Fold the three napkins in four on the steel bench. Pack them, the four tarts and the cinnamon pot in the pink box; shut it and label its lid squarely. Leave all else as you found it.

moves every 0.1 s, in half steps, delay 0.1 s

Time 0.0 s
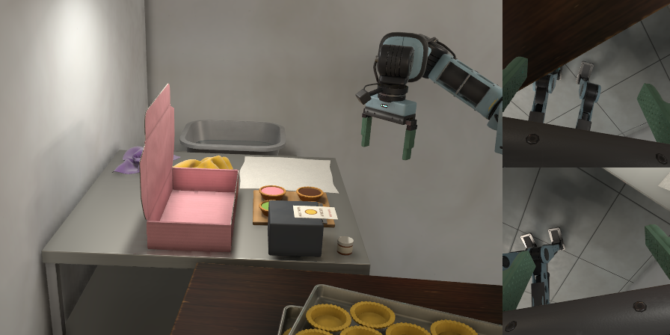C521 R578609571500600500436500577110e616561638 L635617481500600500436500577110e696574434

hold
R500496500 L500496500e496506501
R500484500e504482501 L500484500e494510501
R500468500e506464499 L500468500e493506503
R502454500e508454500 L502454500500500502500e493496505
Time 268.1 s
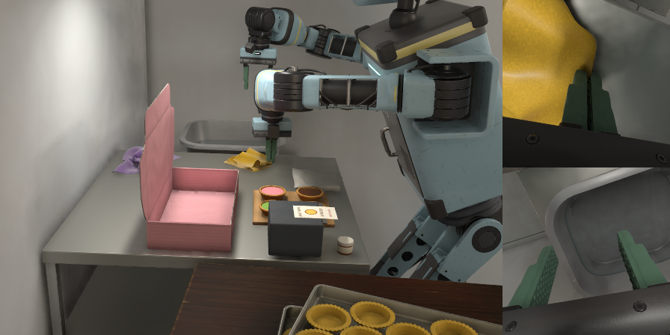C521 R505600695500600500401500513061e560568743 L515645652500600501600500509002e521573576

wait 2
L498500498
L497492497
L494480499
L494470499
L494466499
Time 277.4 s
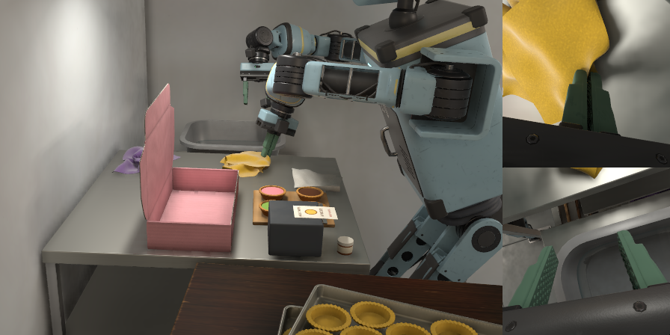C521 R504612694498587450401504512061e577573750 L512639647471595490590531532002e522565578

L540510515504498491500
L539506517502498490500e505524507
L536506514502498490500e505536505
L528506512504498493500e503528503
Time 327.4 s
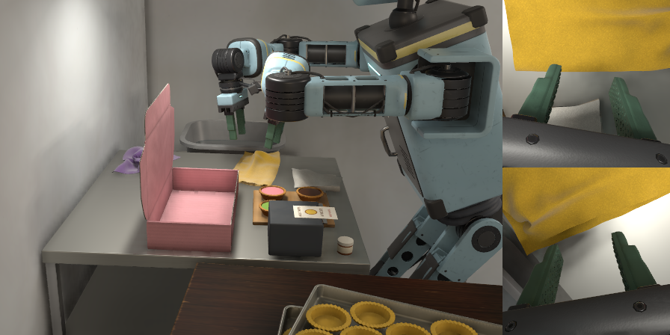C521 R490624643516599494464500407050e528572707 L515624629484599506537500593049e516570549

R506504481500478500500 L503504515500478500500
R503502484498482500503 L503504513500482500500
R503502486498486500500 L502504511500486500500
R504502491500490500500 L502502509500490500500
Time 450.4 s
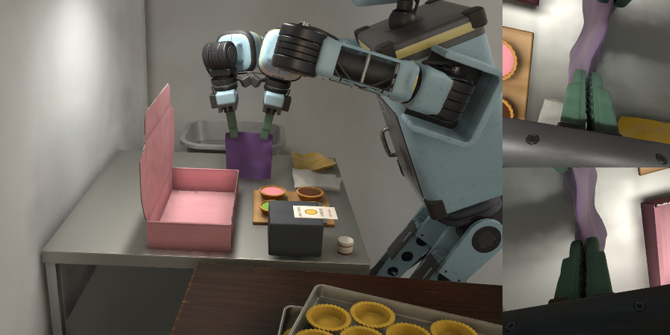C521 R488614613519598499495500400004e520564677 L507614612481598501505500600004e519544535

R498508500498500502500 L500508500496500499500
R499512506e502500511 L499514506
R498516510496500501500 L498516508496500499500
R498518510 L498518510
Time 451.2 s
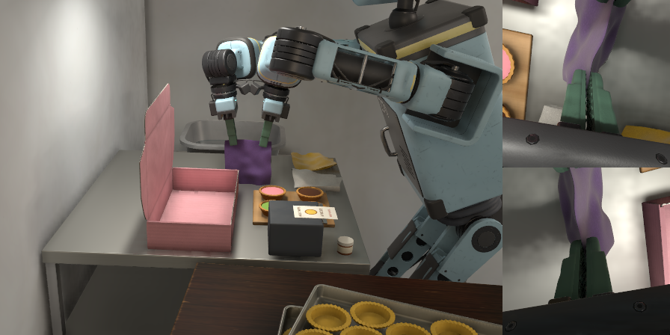C521 R487620615519598495495496400004e520567681 L507620614481598497505504600004e518546541

R499522533496500501500 L499524533498500502500e497508540
R498524536 L499524534498500502500
R498524536496500499500 L499522534496500499500
R499524533 L499524533496500499500
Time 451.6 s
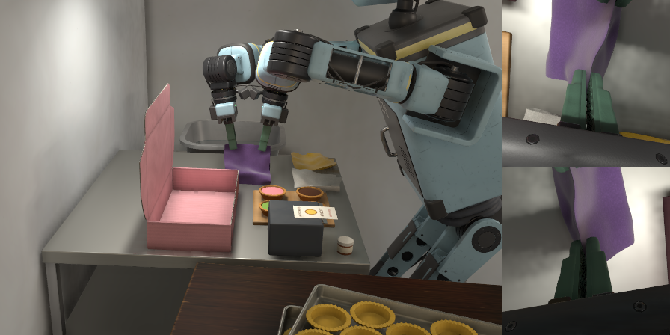C521 R487625622519598493495494400004e521570689 L507625621481598495505506600004e517549549

R499528533498500500500e508508528 L499528533
R499528533498500502500 L499528533498500502500
R497526532496500501500 L499526533
R499526531 L499526531498500502500
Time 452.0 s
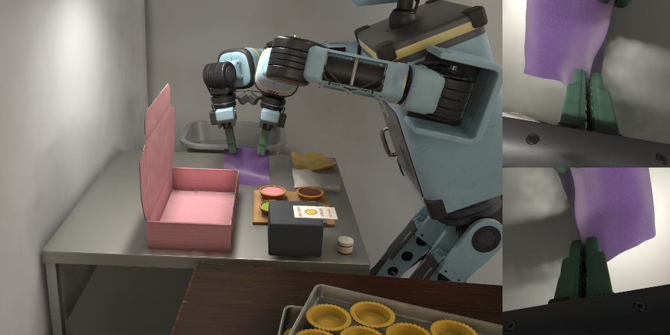C521 R487631629519598491495492400004e523573695 L506631628481598492505509600004e517553558

R500524529498500500500 L498524528498500500500
R498522526498500500500 L498522526498500500500
R498520526 L498520526498500500500
R500518527498500500500 L500518527
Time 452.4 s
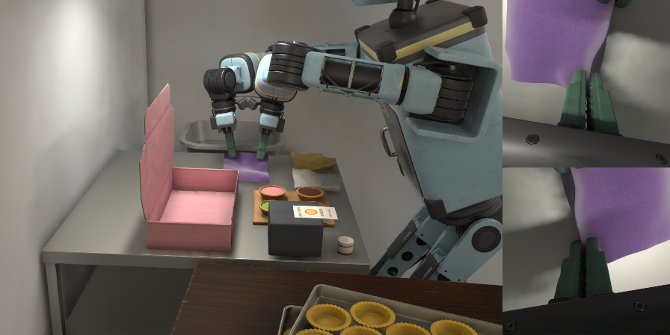C521 R487637636519598489495489401004e526576702 L506637635481598490505511599004e519559567

R500518527 L501518525498500502500
R499516522 L499516522
R500514520 L500514520
R499510516498500502500 L499510514e506502520
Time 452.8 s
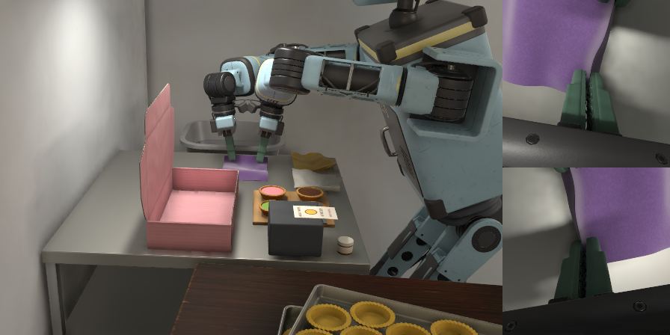C521 R487641641519597488495489401004e528578705 L506641640480597489504512599004e520562573

R500508510 L500508510
R501504506500500500500
hold
hold
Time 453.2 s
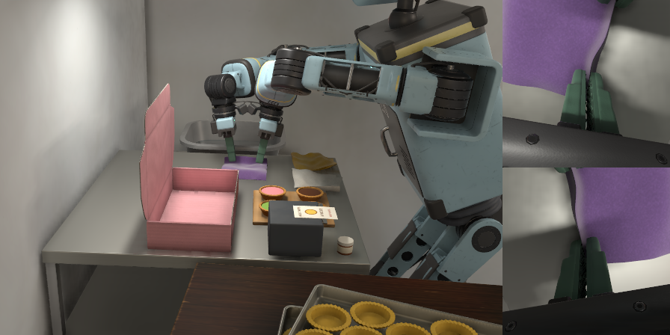C521 R487642643519597487495488401004e528579707 L506642642480597489505512599004e521562575

R498500500502500500506 L500500502502500500506
R500502502504500501515 L499502504502500498514
R501502506504500499500 L501502506504500499500
R500502508504500499500 L500502508506500499500
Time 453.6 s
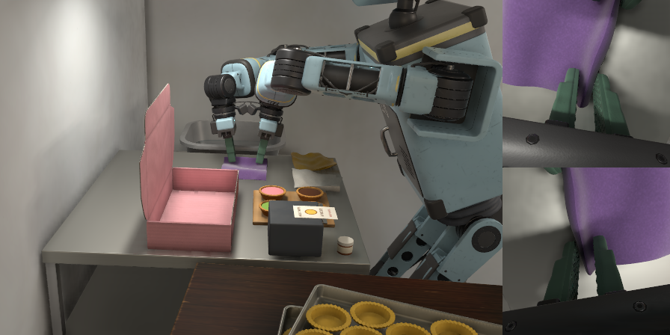C521 R487642643518598488495489401019e528579706 L506642642481598490505511599018e521562575

R500502510506500499500 L500502510506500501500
R501502513506500499503 L501504513506500501504
R501502515506500501500 L502504517506500499500
R500502518506500501500e501490506 L500502518506500499500
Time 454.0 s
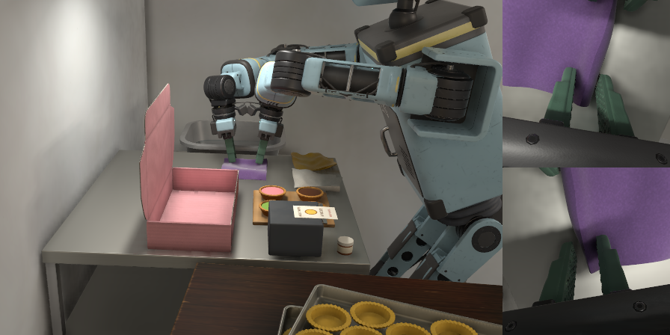C521 R487643646519598492495493400022e528578706 L506643645480598494505507600022e521563574

R500502516506500499500 L500500516506500499500
R501498515506500499504 L501498513506500499504
R500488508504502499500 L501488506504504501500
R501476506502506500500 L504476501502506500500
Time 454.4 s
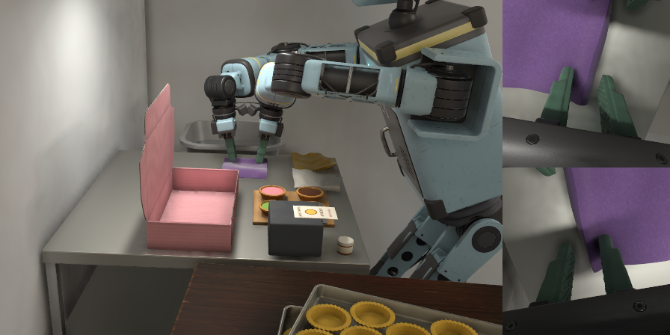C521 R487643649519598497495498400026e528577707 L507643648481598499505502600026e521564575

R503460503502508500500 L507460497502508500500
R503448503502508500500 L509450496502508500500
R503448503502510498500 L511448494502510498500e498464483
R505456503500512498504 L514456493500512498503
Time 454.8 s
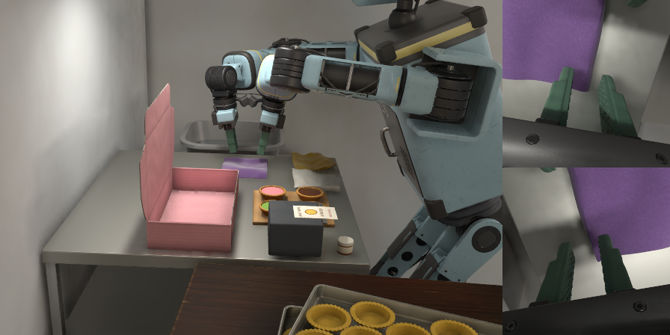C521 R487635650519598498490499400026e528573708 L508635648480598501510501599026e520560572

R509466506500516500500 L514466493500516500500
R512476509500522500500 L518476492500522500504
R520480513500528500500 L521480488500528500500
R525482516500532500500e519486535 L523482487500532500500
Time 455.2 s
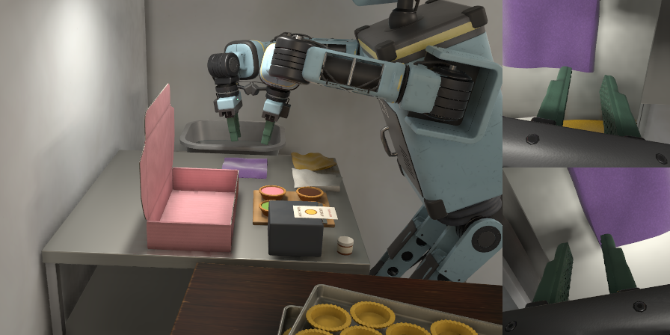C521 R489627651519598496478500403030e530570712 L511627646481598504522500597030e519554568

R531484517500536500500 L525484487500536500500
R533486518500538500503 L528486486500538500500
R535490518500538500500 L525490487498538498500
R535494516500538500500 L525494489498538498503e498492481
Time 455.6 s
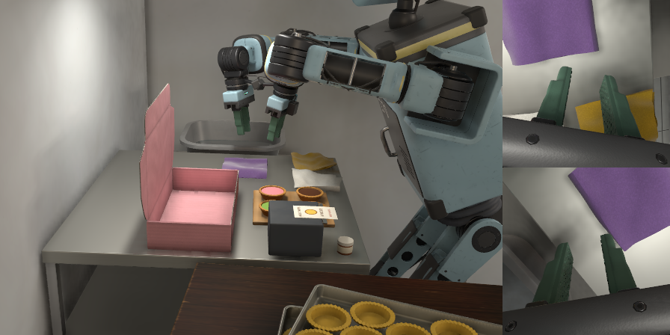C521 R497623655516598490450500414033e536568722 L517623643483598510550500586030e518552561

R538498514500536498500 L525500489500536500500
R540500515498536498500 L525500489500536500504
R544500514498536500500 L524500491500536500500
R548500515500536500500 L524500491500536500500
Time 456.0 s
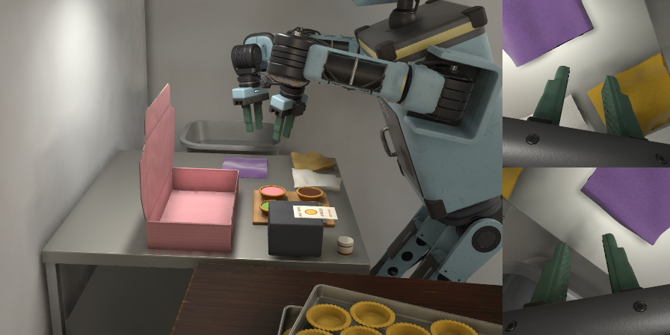C521 R504623658514598487430500428033e541568728 L522623641486598513570500572034e518551558

R550500513500536500503e537492535 L524502491500536500500
R550500513500536500500 L522500493498536500500
R547500508500536500500 L520500494498536500500
R548504506500534498500 L519502496500534498503
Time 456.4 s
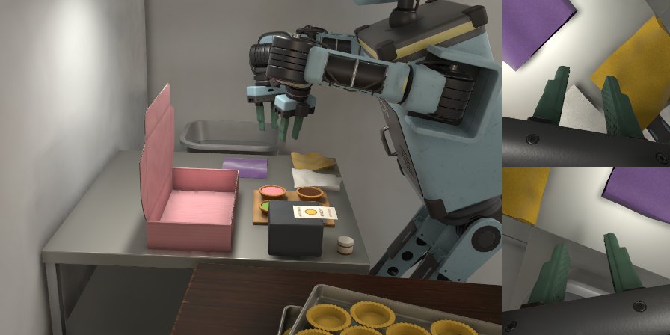C521 R516622661509598483412500453036e552567737 L528623639491598516588501547034e517552555

R544502504500534500500 L516502500500534498500
R543502501500534500500 L516502501500534500500
R543504501500534500500 L516504503500534500500e500502502
R543506501500534500503 L514506503500534500500e500502502
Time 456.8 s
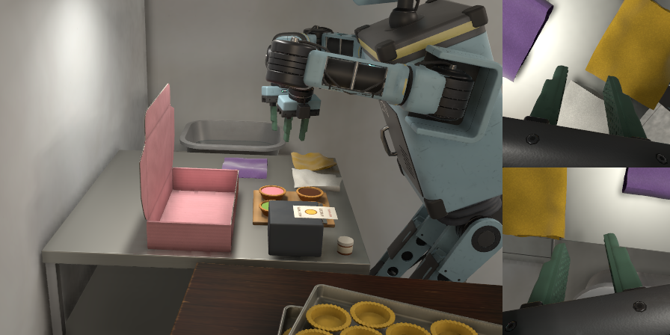C521 R525623662505598482403500474036e556567741 L531623638495598518597500526037e517554554

R539508500498532500500 L512508503500532500500
R535508499498528500500 L511508505500528500500
R527508500500522498500 L509508504500522500500
R518504500500514498500 L505504503500514500500
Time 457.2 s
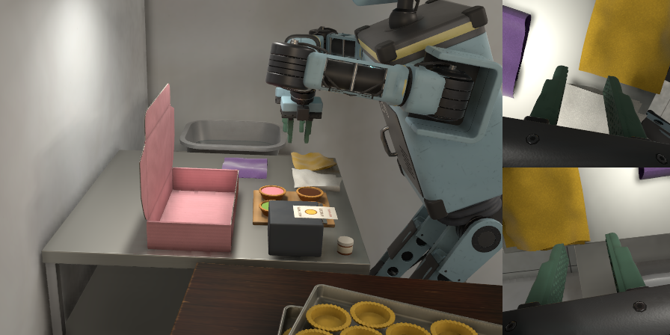C521 R534625662500598481400500500039e562568744 L534625639500598519600500500037e517555554

R510502500500508500500 L502502500500508500500
hold
hold
hold
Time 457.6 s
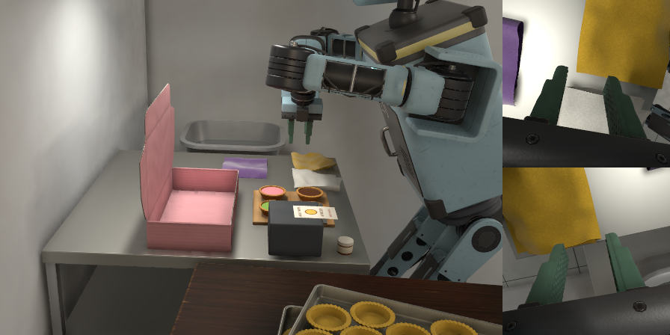C521 R536625662499598481400500505039e563569745 L535625639501598519600500495037e517556555

R498510498500498500500e496494499 L502510500500498500500
R498522498500496500500e495502497 L502520502500496500503
R499530496500496500500 L503530503500496500500
R501534496500496500500 L502534502500496500500
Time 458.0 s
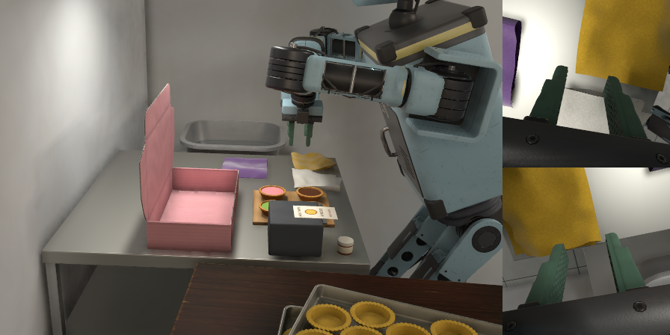C521 R536627661499598481400500504039e562569744 L535627640501598519600500496040e516557555

R501536496500496500500 L503538503500496500500
R499536496500496500500 L503536503500496500500e500514508
R499534496500496500500 L502534502500496500500
R500530498 L500530502
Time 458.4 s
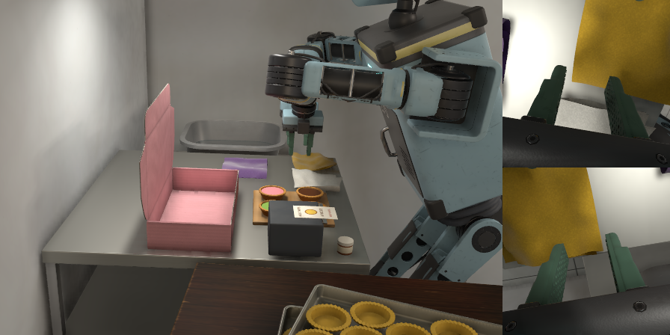C521 R536635660500598481400500501039e561572743 L536635640500598519600500499040e516561557

R500526498 L500526500
R500522498 L500522500
R500520500 L500522500
R500520500 L502522500
